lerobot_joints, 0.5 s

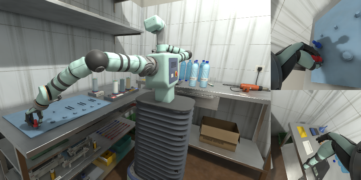R joints 110 139 -80 135 -140 119 -145, 270 -504 314, 0 -1 -100, 50 -87 1, 81, tips 13 -10 103, 18 89 104, 3 90 105. L joints 40 99 -72 76 99 -23 34, 429 671 33, 0 0 -100, -87 -49 0, 16, tips 12 -24 104, 20 -52 105, 6 -53 105. Torso joints 253. Base. Camera -303 924 393, 49 -83 -26, -86 -52 3
{"right_j1.pos": 109.7, "right_j2.pos": 138.8, "right_j3.pos": -80.2, "right_j4.pos": 135.2, "right_j5.pos": -140.0, "right_j6.pos": 118.5, "right_j7.pos": -145.2, "right_grip.pos": 100, "right_thumb_x.pos": 12.6, "right_thumb_y.pos": -10.4, "right_thumb_z.pos": 103.3, "right_index_x.pos": 17.8, "right_index_y.pos": 89.0, "right_index_z.pos": 104.3, "right_middle_x.pos": 3.4, "right_middle_y.pos": 89.6, "right_middle_z.pos": 105.3, "left_j1.pos": 40.5, "left_j2.pos": 98.5, "left_j3.pos": -72.4, "left_j4.pos": 75.8, "left_j5.pos": 98.6, "left_j6.pos": -22.6, "left_j7.pos": 33.6, "left_grip.pos": 20, "left_thumb_x.pos": 12.4, "left_thumb_y.pos": -24.3, "left_thumb_z.pos": 103.9, "left_index_x.pos": 20.1, "left_index_y.pos": -52.2, "left_index_z.pos": 105.4, "left_middle_x.pos": 5.5, "left_middle_y.pos": -53.0, "left_middle_z.pos": 105.1, "t1.pos": 252.7, "forward.pos": 0.0, "left.pos": 0.0, "turn_left.pos": 0.0}

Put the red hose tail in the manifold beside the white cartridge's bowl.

{"right_j1.pos": 109.6, "right_j2.pos": 138.8, "right_j3.pos": -80.2, "right_j4.pos": 135.2, "right_j5.pos": -140.0, "right_j6.pos": 118.6, "right_j7.pos": -145.2, "right_grip.pos": 100, "right_thumb_x.pos": 12.6, "right_thumb_y.pos": -10.3, "right_thumb_z.pos": 103.3, "right_index_x.pos": 17.8, "right_index_y.pos": 89.0, "right_index_z.pos": 104.3, "right_middle_x.pos": 3.4, "right_middle_y.pos": 89.6, "right_middle_z.pos": 105.3, "left_j1.pos": 42.0, "left_j2.pos": 102.5, "left_j3.pos": -71.0, "left_j4.pos": 80.0, "left_j5.pos": 99.4, "left_j6.pos": -26.2, "left_j7.pos": 35.2, "left_grip.pos": 1, "left_thumb_x.pos": 13.7, "left_thumb_y.pos": -39.9, "left_thumb_z.pos": 99.0, "left_index_x.pos": 18.9, "left_index_y.pos": -44.7, "left_index_z.pos": 102.8, "left_middle_x.pos": 5.2, "left_middle_y.pos": -46.6, "left_middle_z.pos": 102.7, "t1.pos": 252.8, "forward.pos": -0.1, "left.pos": 0.1, "turn_left.pos": 0.0}
